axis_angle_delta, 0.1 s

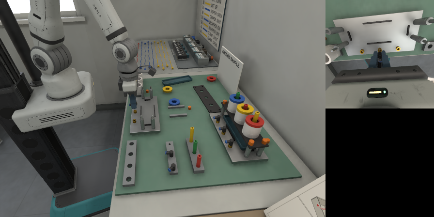R 333 -210 887, 0 0 -100, -25 -97 0, 11. Base. Camera 260 -814 1302, 25 76 -59, 94 -33 -3

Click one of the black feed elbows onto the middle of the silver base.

position: 0.1 0.1 -0.6; rotation: 0.00 0.02 -1.00 0.5; gripper: 0.0
